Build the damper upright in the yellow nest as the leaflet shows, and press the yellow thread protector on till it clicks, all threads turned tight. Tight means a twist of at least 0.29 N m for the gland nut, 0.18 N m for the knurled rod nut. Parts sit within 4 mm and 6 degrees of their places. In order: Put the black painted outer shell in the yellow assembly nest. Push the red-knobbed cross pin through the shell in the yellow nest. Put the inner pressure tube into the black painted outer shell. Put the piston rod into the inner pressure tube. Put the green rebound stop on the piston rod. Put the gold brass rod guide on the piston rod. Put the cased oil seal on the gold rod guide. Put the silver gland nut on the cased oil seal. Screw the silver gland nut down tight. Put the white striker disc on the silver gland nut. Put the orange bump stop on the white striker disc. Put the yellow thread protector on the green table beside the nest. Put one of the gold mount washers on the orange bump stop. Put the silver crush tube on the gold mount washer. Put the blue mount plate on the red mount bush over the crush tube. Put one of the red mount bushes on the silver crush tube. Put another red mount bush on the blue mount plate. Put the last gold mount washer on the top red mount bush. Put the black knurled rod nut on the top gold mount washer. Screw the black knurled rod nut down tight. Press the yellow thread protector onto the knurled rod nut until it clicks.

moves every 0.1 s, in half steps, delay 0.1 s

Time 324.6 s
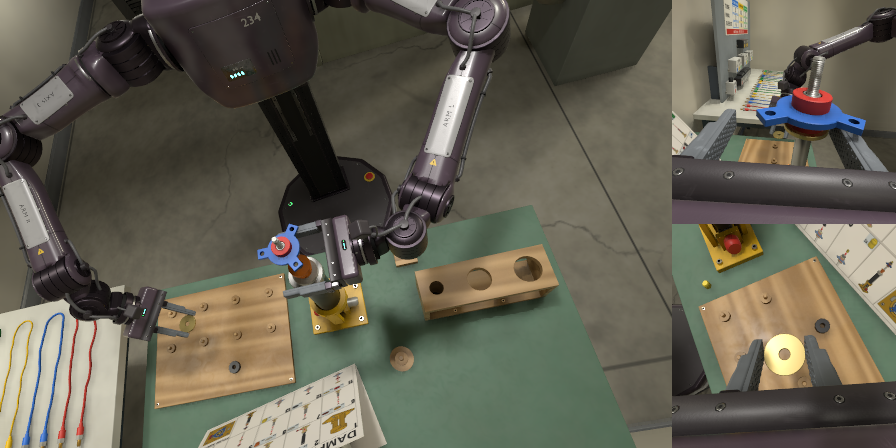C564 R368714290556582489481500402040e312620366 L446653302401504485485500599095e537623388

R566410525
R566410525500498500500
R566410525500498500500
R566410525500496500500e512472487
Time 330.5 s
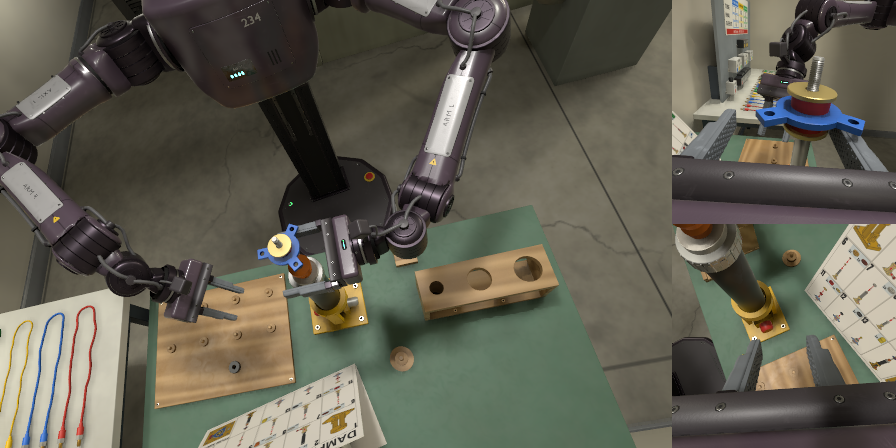C564 R411687292556582490481501402044e322613355 L446653302401504484484500599095e537623388

R455588468500506500500
R457588469500506500500
R457590469
R457588467498504499500
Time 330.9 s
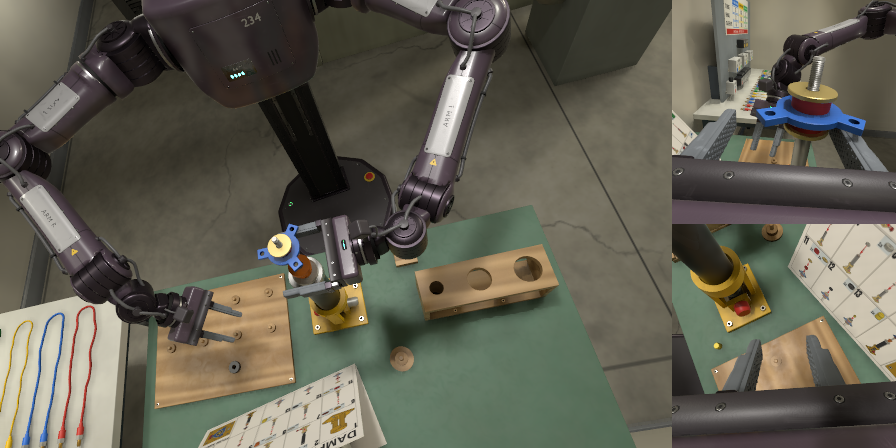C564 R401707285556582488477501403044e324620353 L446653302401504485485500599095e537623388

R457588467498506499500
R455588466499506502500
R455586466499504502500
R455584466498504499500
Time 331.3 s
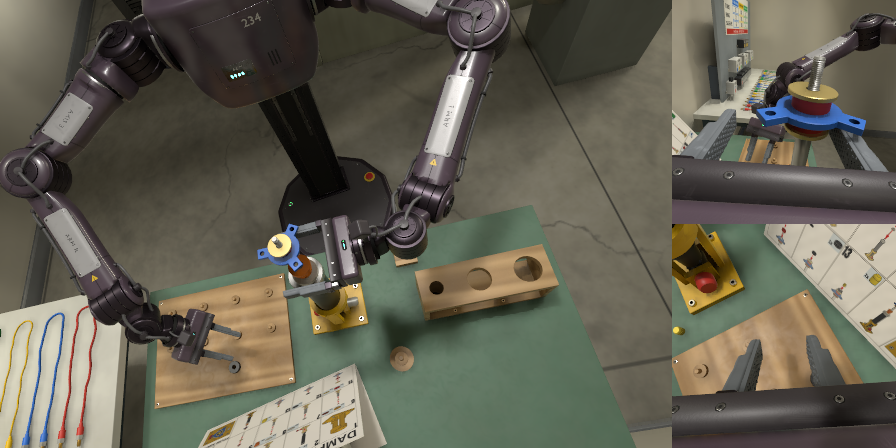C564 R392727277555582486474501403044e330629349 L446653302401504484484500599095e537623388

R455580466498504499500
R462562473
R474540480
R488518490
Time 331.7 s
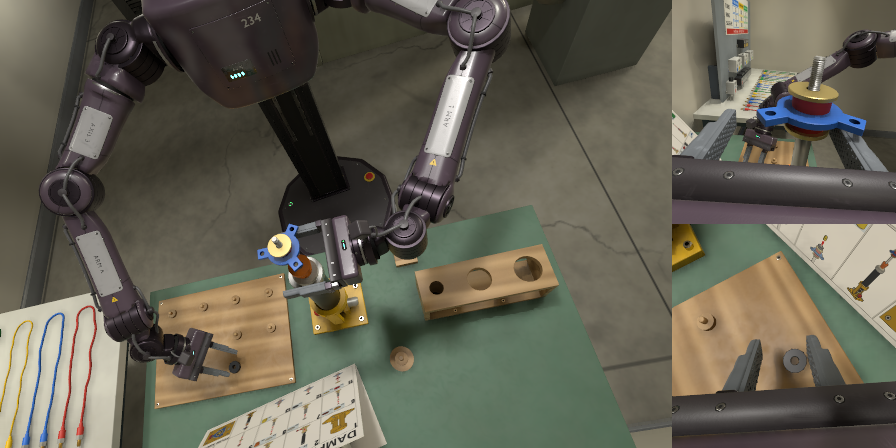C564 R382745269555582485473500404044e340641346 L446653302401504484484500599095e537623388

hold
hold
R501496504500502500500
hold
